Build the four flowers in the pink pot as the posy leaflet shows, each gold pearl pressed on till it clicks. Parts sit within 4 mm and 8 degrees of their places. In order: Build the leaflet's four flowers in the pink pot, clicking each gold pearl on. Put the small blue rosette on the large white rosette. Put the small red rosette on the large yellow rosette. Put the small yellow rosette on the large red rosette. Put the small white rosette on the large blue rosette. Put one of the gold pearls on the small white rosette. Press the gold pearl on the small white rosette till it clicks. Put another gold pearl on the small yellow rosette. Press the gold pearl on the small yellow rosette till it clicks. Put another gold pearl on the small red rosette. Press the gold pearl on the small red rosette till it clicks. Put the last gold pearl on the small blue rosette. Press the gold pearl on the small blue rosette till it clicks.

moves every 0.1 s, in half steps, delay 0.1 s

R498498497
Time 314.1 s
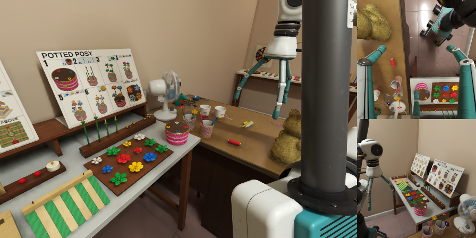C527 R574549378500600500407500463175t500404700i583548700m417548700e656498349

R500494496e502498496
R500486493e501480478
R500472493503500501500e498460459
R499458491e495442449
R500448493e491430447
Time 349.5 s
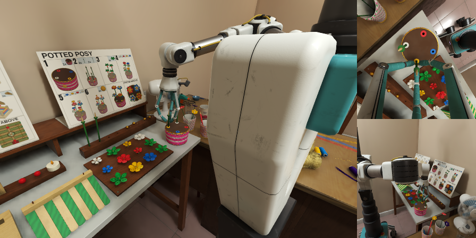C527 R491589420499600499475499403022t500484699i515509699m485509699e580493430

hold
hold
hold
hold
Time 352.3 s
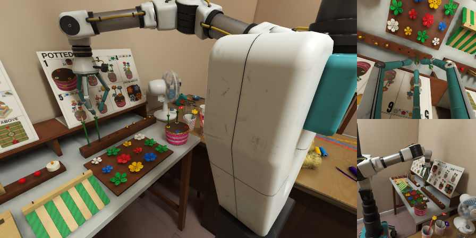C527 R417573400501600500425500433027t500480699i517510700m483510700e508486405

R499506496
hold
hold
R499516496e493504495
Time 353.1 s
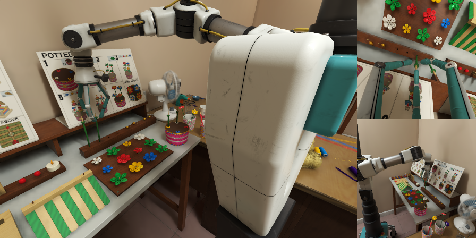C527 R417581400500600500426500433027t500480699i517510700m483510700e508489405

R499524496
hold
R502504498
hold
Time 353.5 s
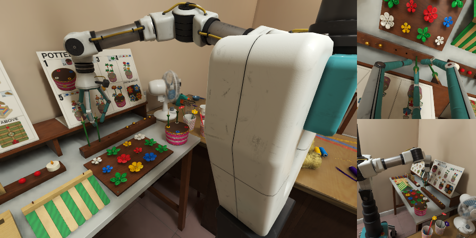C527 R417584400500600500426500433027t500480699i517510700m483510700e507491405

hold
hold
Rt500509501i491495500m509495500
hold
Rt500509500
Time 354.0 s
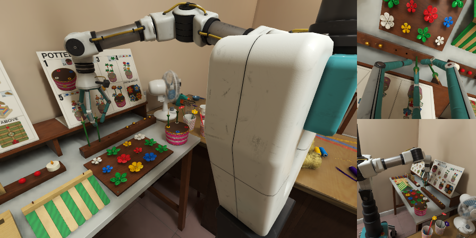C527 R417584400500600500426500433017t500485700i513507700m487507700e507491405

Ri497498500m503498500
hold
hold
hold
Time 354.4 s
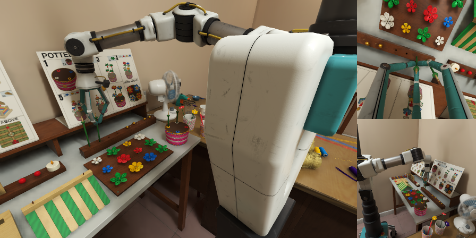C527 R417584400500600500426500433006t500491700i508504700m492504700e507491405

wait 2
R499464496
R499428496
R500390498e507448486
R508376498
R531378504
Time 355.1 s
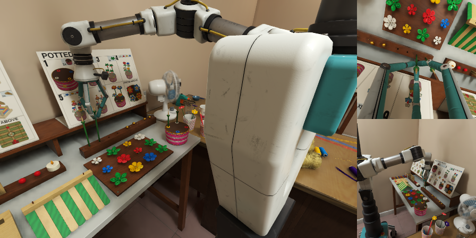C527 R417572400499600500426499433006t500491700i508504700m492504700e509483404

R561392510
R592412518500502500500e585442537
R611428522e601446542
R619442524e611456544
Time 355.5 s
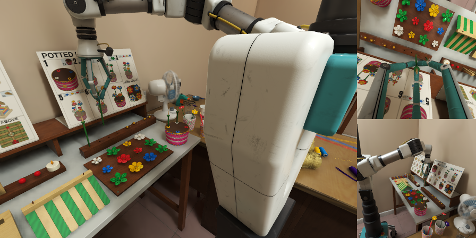C527 R428554402499600500425499434006t500491700i508504700m492504700e523472409

R624452525500502498500e615466541
R626460525
R628464524
R630470524500502498500e623490531
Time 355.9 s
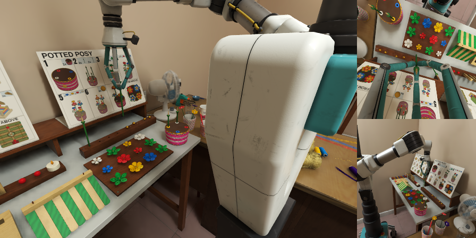C527 R450546407499600500425499434005t500491700i508504700m492504700e545467417

R630474526e626494525
R632482525e627502520
R632488525500502498500e628512518
R630496526e630520514
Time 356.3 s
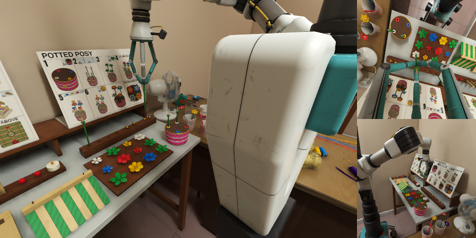C527 R472542412499600500424499435005t500491700i508504700m492504700e567467420

R630502526
R630512526
R626526525
R617548522502502498500e616560498
